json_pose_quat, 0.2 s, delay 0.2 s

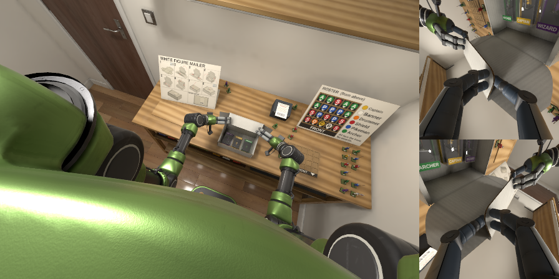R 558 -94 192, 48 83 -28, -39 49 78, 3, tips 0 -11 145, 12 9 146, -12 8 145. L 558 93 192, 48 -83 -28, 38 49 -78, 2, tips 0 12 146, 12 -8 146, -12 -7 145. Base. Head 22 67. Camera 84 22 999, 36 15 -92, 37 -93 0
{"right": {"position": [0.558, -0.094, 0.192], "rotation": [0.324, -0.038, 0.800, 0.503], "gripper": 0.003, "thumb": [0.000, -0.011, 0.145], "index": [0.012, 0.009, 0.146], "middle": [-0.012, 0.008, 0.145]}, "left": {"position": [0.558, 0.093, 0.192], "rotation": [0.325, 0.036, 0.800, -0.502], "gripper": 0.002, "thumb": [0.000, 0.012, 0.146], "index": [0.012, -0.008, 0.146], "middle": [-0.012, -0.007, 0.145]}, "base": [0.000, 0.000, 0.000], "head": [0.384, 1.168]}

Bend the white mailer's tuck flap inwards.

{"right": {"position": [0.559, -0.094, 0.189], "rotation": [0.320, -0.038, 0.805, 0.498], "gripper": 0.024, "thumb": [0.000, -0.022, 0.145], "index": [0.012, 0.023, 0.146], "middle": [-0.012, 0.021, 0.146]}, "left": {"position": [0.558, 0.094, 0.189], "rotation": [0.321, 0.036, 0.805, -0.498], "gripper": 0.025, "thumb": [0.000, 0.023, 0.145], "index": [0.012, -0.022, 0.146], "middle": [-0.012, -0.022, 0.146]}}
